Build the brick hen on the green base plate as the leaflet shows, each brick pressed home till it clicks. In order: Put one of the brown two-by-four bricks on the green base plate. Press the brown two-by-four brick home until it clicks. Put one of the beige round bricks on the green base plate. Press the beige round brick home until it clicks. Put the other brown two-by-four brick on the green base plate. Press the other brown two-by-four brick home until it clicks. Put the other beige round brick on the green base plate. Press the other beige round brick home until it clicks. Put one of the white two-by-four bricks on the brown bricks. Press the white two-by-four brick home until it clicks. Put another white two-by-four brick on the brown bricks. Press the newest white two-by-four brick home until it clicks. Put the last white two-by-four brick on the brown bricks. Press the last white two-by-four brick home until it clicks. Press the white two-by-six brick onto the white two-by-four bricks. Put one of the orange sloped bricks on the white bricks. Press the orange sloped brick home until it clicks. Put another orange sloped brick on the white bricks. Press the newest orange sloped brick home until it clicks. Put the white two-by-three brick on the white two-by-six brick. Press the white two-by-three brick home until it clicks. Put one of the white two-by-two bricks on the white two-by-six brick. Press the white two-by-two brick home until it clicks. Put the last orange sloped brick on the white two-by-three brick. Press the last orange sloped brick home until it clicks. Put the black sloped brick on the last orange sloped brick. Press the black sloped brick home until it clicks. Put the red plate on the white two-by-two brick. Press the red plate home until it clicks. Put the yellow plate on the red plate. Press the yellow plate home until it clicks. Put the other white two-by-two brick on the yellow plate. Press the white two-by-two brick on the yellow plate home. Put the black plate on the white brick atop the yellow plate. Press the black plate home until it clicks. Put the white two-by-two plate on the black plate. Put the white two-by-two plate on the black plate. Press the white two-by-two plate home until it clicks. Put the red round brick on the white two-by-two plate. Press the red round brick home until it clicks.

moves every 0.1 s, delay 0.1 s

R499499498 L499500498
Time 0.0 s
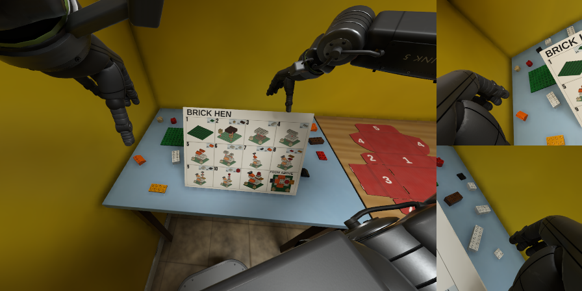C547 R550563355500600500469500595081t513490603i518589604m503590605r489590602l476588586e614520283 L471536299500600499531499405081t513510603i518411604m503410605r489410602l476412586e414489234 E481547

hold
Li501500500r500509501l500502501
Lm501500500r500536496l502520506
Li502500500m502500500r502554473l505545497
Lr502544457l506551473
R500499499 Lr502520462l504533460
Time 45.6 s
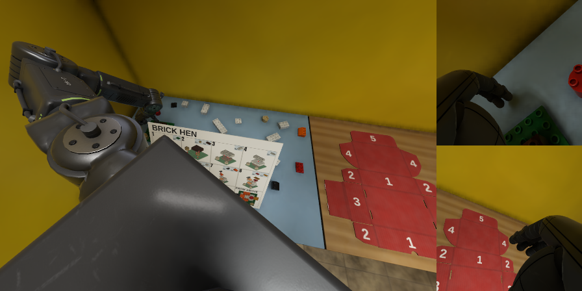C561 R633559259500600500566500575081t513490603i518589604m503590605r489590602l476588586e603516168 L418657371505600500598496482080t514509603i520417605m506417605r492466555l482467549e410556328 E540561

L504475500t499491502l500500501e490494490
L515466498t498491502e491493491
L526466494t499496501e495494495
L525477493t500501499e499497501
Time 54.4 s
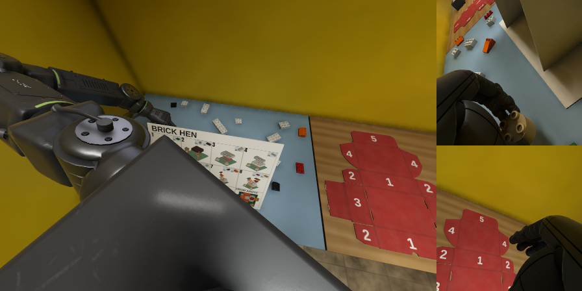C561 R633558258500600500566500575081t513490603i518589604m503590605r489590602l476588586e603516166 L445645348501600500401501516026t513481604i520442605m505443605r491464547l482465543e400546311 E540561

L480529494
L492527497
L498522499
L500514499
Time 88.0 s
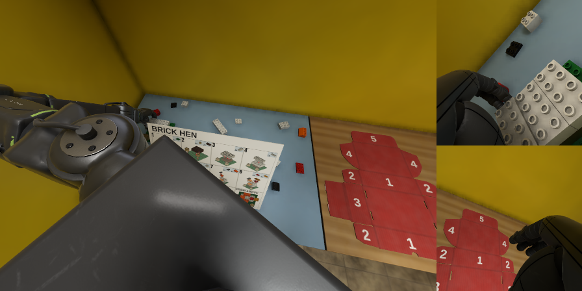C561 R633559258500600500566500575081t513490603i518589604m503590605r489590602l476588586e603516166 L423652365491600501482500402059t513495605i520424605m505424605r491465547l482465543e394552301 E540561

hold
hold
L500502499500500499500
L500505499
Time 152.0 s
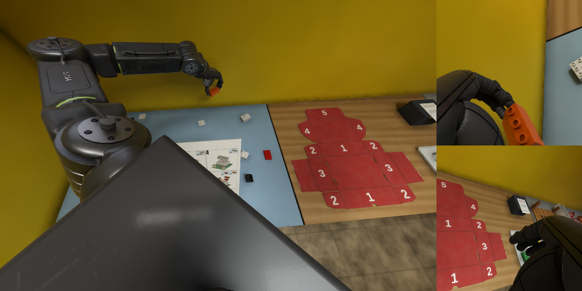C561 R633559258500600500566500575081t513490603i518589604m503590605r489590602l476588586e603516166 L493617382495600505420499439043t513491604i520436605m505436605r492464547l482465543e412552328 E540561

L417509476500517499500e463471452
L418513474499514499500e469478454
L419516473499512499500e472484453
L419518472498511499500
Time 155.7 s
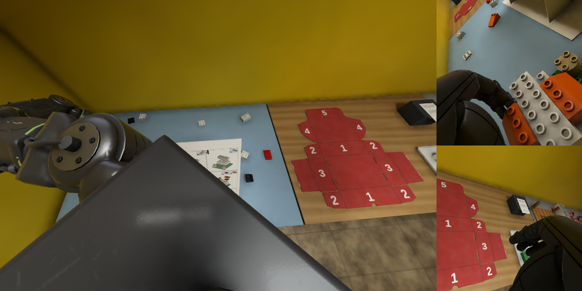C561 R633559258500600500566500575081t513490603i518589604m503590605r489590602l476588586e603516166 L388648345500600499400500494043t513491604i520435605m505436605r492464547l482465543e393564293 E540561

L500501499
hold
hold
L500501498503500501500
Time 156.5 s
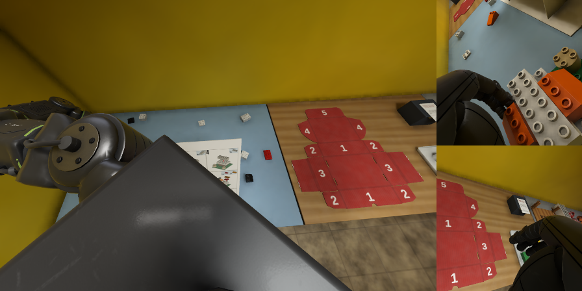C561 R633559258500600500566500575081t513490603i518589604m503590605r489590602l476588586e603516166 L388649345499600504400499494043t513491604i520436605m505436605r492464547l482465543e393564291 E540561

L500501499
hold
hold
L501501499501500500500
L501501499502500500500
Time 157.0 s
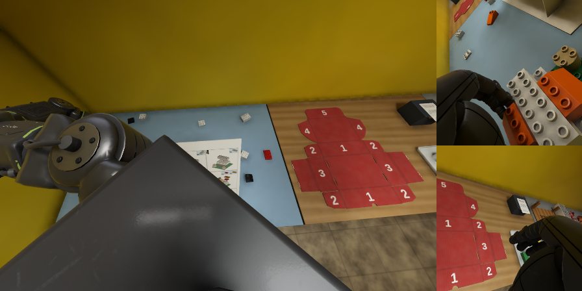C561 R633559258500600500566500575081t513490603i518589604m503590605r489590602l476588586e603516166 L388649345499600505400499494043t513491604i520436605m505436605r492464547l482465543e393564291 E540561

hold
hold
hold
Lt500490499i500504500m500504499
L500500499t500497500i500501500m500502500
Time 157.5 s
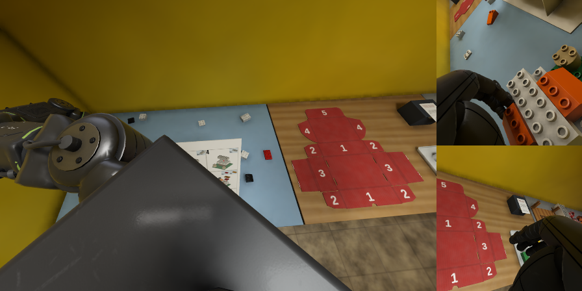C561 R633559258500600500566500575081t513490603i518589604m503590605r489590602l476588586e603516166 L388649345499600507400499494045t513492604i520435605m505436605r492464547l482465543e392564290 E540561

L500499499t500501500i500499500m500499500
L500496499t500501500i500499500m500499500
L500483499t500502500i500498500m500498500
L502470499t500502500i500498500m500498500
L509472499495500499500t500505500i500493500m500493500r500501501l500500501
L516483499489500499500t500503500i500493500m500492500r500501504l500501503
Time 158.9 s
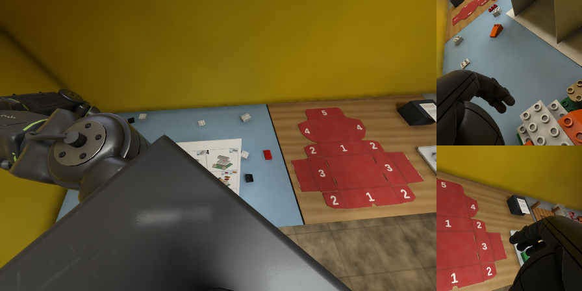C561 R633559258500600500566500575081t513490603i518589604m503590605r489590602l476588586e603516167 L396645343500599487400500494061t513499604i520426605m505426605r492466555l482467550e393559295 E540561

hold
L499505499t500496500
L498487502t500495501
L496469504t501494501
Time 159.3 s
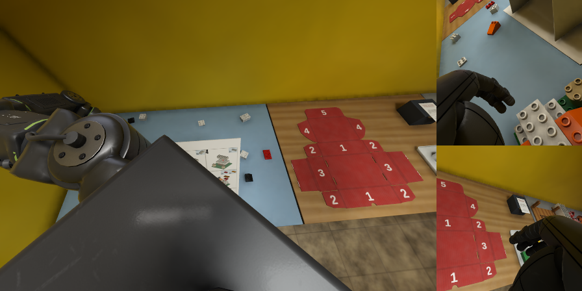C561 R633559258500600500566500575081t513490603i518589604m503590605r489590602l476588586e603516167 L396645343499599487400498494060t512498604i520426605m505426605r492466555l482467550e393559295 E540561

L487467504
L478476501t500499500
L479488499t500502500
L487495499500500500500
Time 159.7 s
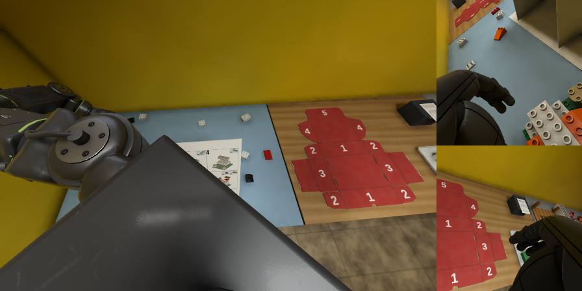C561 R633559258500600500566500575081t513490603i518589604m503590605r489590602l476588586e603516167 L392637344501599488400500494056t513494605i520426605m505426605r492466555l482467550e393556294 E540561

hold
hold
hold
hold
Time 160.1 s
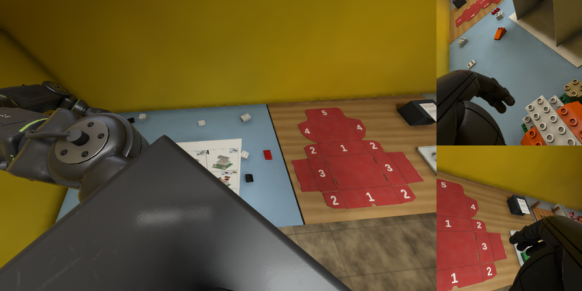C561 R633559258500600500566500575081t513490603i518589604m503590605r489590602l476588586e603516166 L390637344501599487400500494058t513496605i520426605m505426605r492466555l482467550e393556294 E540561

L522488504500498500500t500503499i500497500m500497500e498486495
L544477510501496500500
L564469515502495500500t500503500
L573467517502494500500
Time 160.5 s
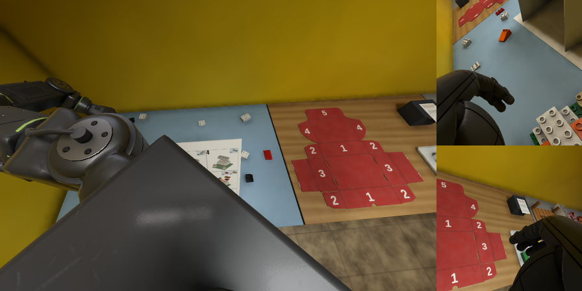C561 R633559258500600500566500575081t513490603i518589604m503590605r489590602l476588586e604516166 L400632347501599488400499491063t513498604i520423605m505423605r492466555l482467550e392552292 E540561

L577469518502494500500
L579474518502494499500
L580481519502493499500
L581487519503493499500
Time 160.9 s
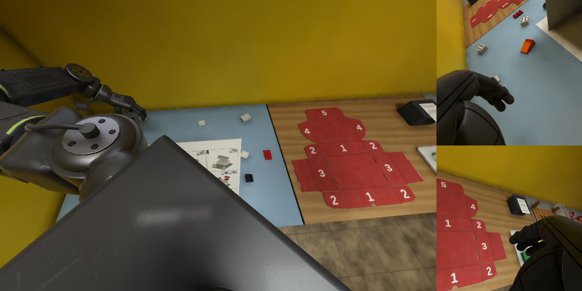C561 R633559258500600500566500575081t513490603i518589604m503590605r489590602l476588586e603516167 L424624353500599490401499484064t513499605i520423605m505423605r492466555l482467550e392546292 E540561

L582492519503493499500
L583495519503493499500
L584497520502493499500
L584498520502493499500
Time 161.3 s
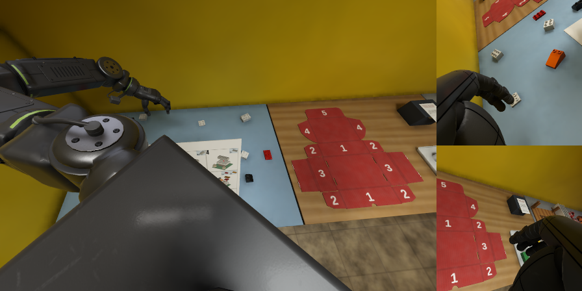C561 R633559258500600500566500575081t513490603i518589604m503590605r489590602l476588586e603516166 L449622359501600492403499477064t513499605i520423605m505423605r492466555l482467550e395545302 E540561

L584499519503494500500
L584499519503494500500
L584499518503494499500
L584499519503493499500
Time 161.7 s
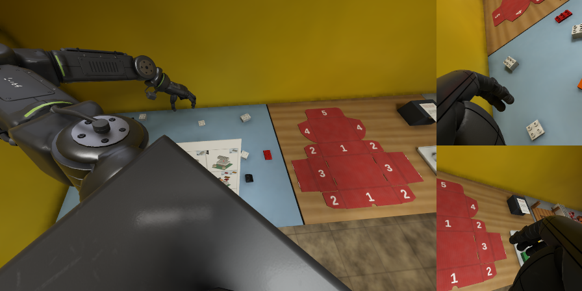C561 R633559258500600500566500575081t513490603i518589604m503590605r489590602l476588586e603516166 L475622365500600494404498471064t513499605i520423605m505423605r492466555l482467550e403547317 E540561

L584500519503493499500
L583503519503493499500
L582510519503493499500
L580518519503493500500
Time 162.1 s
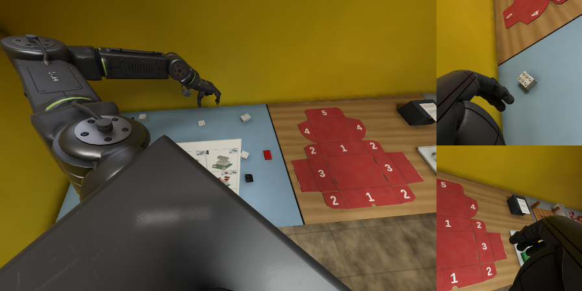C561 R633559258500600500566500575081t513490603i518589604m503590605r489590602l476588586e603516166 L501624371501600496407499464064t513499605i520423605m505423605r492466555l482467550e417555332 E540561

L576529518503493500500
L572538517503494500500e566532533
L568546516503494500500
L564550515503495500500
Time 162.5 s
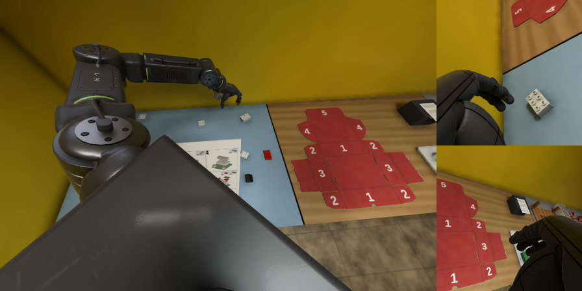C561 R633559258500600500566500575081t513490603i518589604m503590605r489590602l476588586e603516166 L523634376500600497409499458064t513499605i520423605m505423605r492466555l482467550e436565343 E540561

L556547513503495500500
L547540510
L531527506502497500500
hold
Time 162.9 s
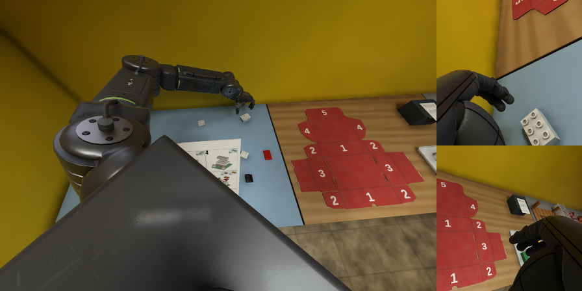C561 R633559258500600500566500575081t513490603i518589604m503590605r489590602l476588586e602516166 L539648379500600499411499454064t513499605i520423605m505423605r492466555l482467550e453574345 E540561

hold
hold
hold
hold
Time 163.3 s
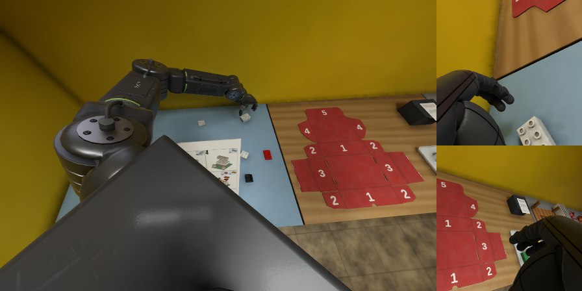C561 R633559258500600500566500575081t513490603i518589604m503590605r489590602l476588586e603516166 L541649380500600500412500453064t513499605i520423605m505423605r492466555l482467550e456576345 E540561

hold
hold
L499499500
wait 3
L498510499t500498500i500504500m500503500
L497520499t500495500i500506500m500505500
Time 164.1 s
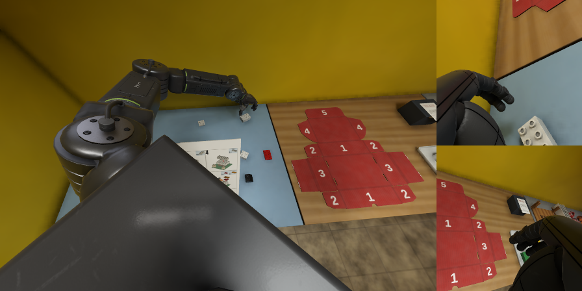C561 R633559258500600500566500575081t513490603i518589604m503590605r489590602l476588586e603516166 L541649380500600500412500453064t513499605i520423605m505423605r492466555l482467550e456576345 E540561

L497527499i500506500m500505500
L498527499t500495500i500506500m500505500
L498522499t500496500i500505500m500505500
L498516499t500496500i500505500m500505500
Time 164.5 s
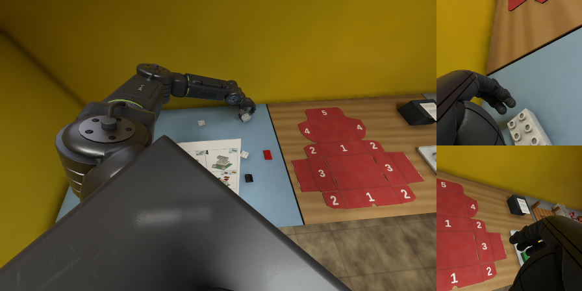C561 R633559258500600500566500575081t513490603i518589604m503590605r489590602l476588586e603516166 L540657380500600500412500453052t513494605i520431605m505429605r492466555l482467550e458580344 E540561

Lt500496500i500505500m500505500
L499504499t500496500i500505500m500505500
Lt500501500i500499500m500505500
L499501499t500496500i500501500m500501500
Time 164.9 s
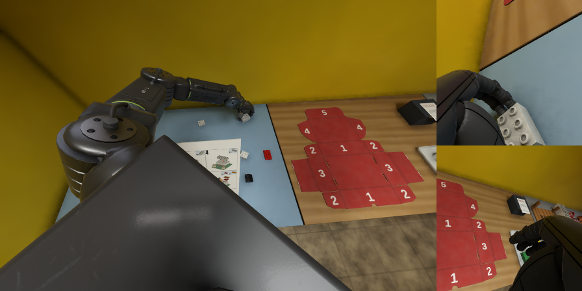C561 R633559258500600500566500575081t513490603i518589604m503590605r489590602l476588586e603516166 L540660380500600500412500453045t513492605i520434605m505434605r492466555l482467550e458581344 E540561

Lt500490499i499503499m500502499r500500498l500499498
Lt501485499i499506500m500504499l501500498
Lt501487499r500500497l501500498
Lt501487499i500507500m500506499l501500498
L499497500r500500498l500500498
L499485500r500500498l500500498
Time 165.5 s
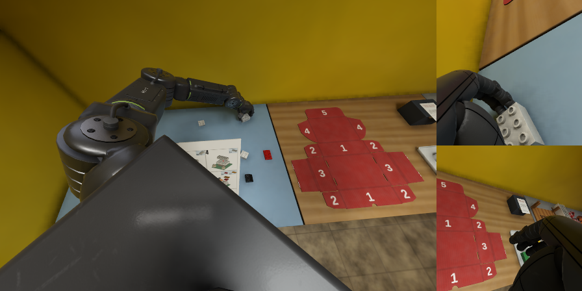C561 R633559258500600500566500575081t513490603i518589604m503590605r489590602l476588586e603516166 L540660380500600500412500453044t513490605i520434606m505434605r492466553l483467548e459581344 E540561

L496471498i499507499r500500498l500500498
L481457494500496500500
L462453488499491500500r500500498l500500498
L442460483499481500500
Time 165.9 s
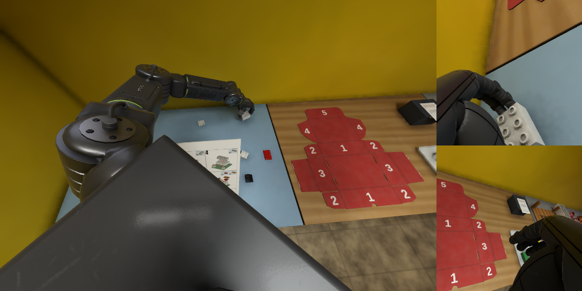C561 R633559258500600500566500575081t513490603i518589604m503590605r489590602l476588586e602516166 L537652379500600500413500451043t513490605i520435606m506434605r492466550l482467545e450576344 E540561

L428472479500472500500
L420483476500464500500r500499498l500499499e435477478
L418489476500460500500e441475476
L417492475500458499500
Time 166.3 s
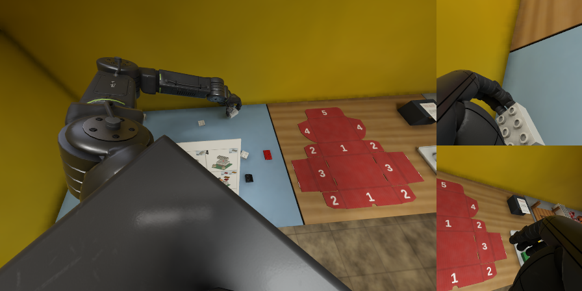C561 R633559258500600500566500575081t513490603i518589604m503590605r489590602l476588586e603516166 L516643374500600500430500428043t513490605i520435606m506434605r492466548l482466543e430569339 E540561

L417494475500457499500
L416494475500457500500r499499499l500499500
L416494475500457500500
L416494475500457500500
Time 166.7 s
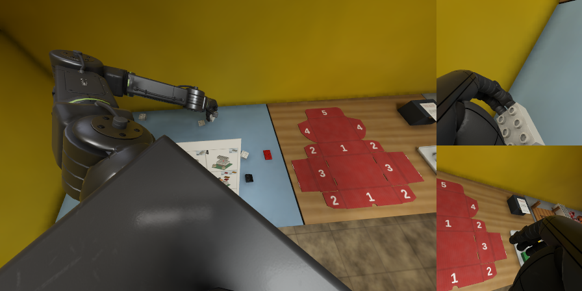C561 R633559258500600500566500575081t513490603i518589604m503590605r489590602l476588586e603516166 L490641367501600500470500405043t513490605i520435606m506434605r492465547l482466543e415559331 E540561

L416494474500457500500
L416494474500457501500
L416494475500456501500
L415495475500456501500
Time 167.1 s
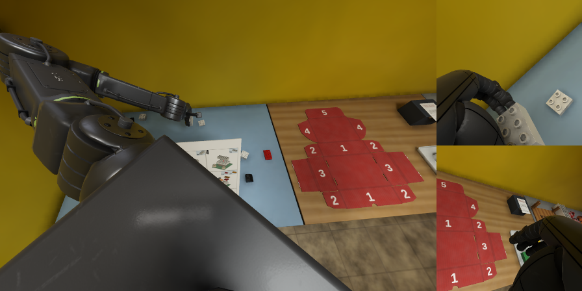C561 R633559258500600500566500575081t513490603i518589604m503590605r489590602l476588586e603516166 L468639360501600500509500400043t513490605i520435606m506434605r491465547l482465543e409550325 E540561

L415495475499456501500e483466473
L415495474500457501500e485468472
L415495474500457501500
L415495474500456501500
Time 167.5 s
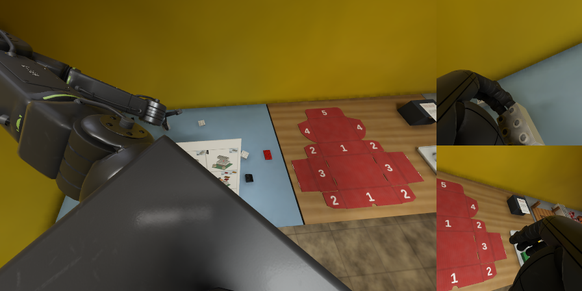C561 R633559258500600500566500575081t513490603i518589604m503590605r489590602l476588586e603516166 L438638352501600501558500418043t513490605i520435606m506434605r491465547l482465543e403537315 E540561

L415494474500456500500
L415494474499456500500
L415494474499456500500
L415494474499456501500
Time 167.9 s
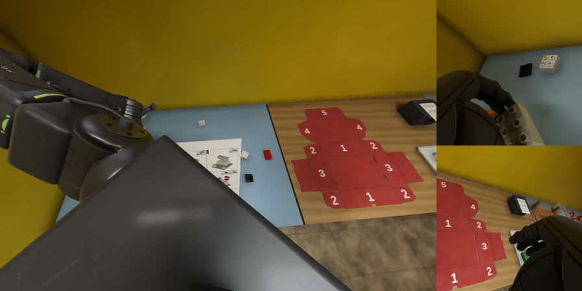C561 R633559258500600500566500575081t513490603i518589604m503590605r489590602l476588586e603516166 L416636346501600501585500448043t513490605i520435606m506434605r491465547l482465543e401531308 E540561

L417494475500457501500
L425494477500462501500
L437497481500468501500e497496490
L458507487500479501500
